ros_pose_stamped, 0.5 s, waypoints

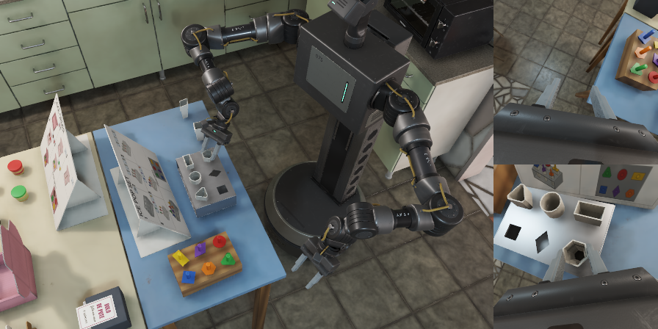R 547 -180 94, 57 15 -80, 25 -97 0, 40. L 621 436 186, 59 -1 -81, -3 -100 0, 57. Camera 1089 716 1501, -37 -44 -82, -79 62 2
right_pose: {position: {x: 0.5474, y: -0.1802, z: 0.0935}, orientation: {x: -0.942, y: -0.120, z: -0.310, w: 0.040}}
right_gripper: {position: 0.0399}
left_pose: {position: {x: 0.6207, y: 0.4363, z: 0.1862}, orientation: {x: 0.951, y: -0.013, z: 0.309, w: 0.003}}
left_gripper: {position: 0.0570}

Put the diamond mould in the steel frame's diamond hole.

right_pose: {position: {x: 0.5459, y: -0.1810, z: 0.0960}, orientation: {x: -0.942, y: -0.120, z: -0.310, w: 0.040}}
right_gripper: {position: 0.0549}
left_pose: {position: {x: 0.6208, y: 0.4362, z: 0.1862}, orientation: {x: 0.951, y: -0.013, z: 0.309, w: 0.003}}
